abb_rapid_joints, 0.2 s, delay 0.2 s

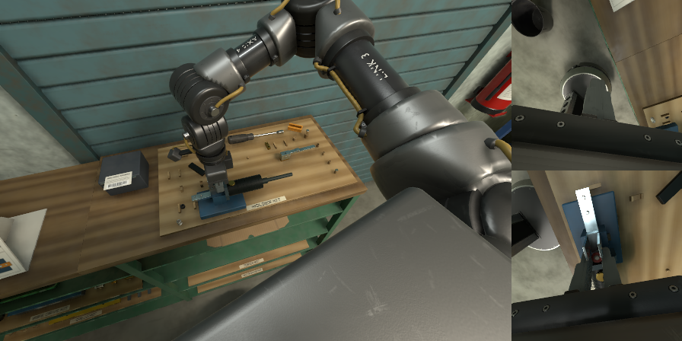R joints 106 15 -114 114 -66 6 110, 455 -113 104, 0 0 -100, 97 -22 0, 15. L joints 126 52 -122 125 -76 15 17, 428 358 192, 0 0 -100, 63 -78 0, 0. Torso joints 753. Base. Head -30 52. Camera 115 -38 592, 53 -31 -79, -50 -87 0
T_ROB_R: MoveAbsJ [106.0,15.2,-113.7,114.2,-65.9,6.4,110.1], vmax, fine, tool0;
T_ROB_R: g_MoveTo 15.5;
T_ROB_L: MoveAbsJ [125.5,52.4,-122.0,125.0,-75.7,15.4,17.4], vmax, fine, tool0;
T_ROB_L: g_MoveTo 0.0;
Set_torso [753.5];
Set_base [0.0,0.0,0.0];
Set_head [-30.0,51.9];

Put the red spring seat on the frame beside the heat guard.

T_ROB_R: MoveAbsJ [104.7,14.9,-114.3,113.6,-65.6,5.1,109.7], vmax, fine, tool0;
T_ROB_R: g_MoveTo 0.2;
T_ROB_L: g_MoveTo 0.4;
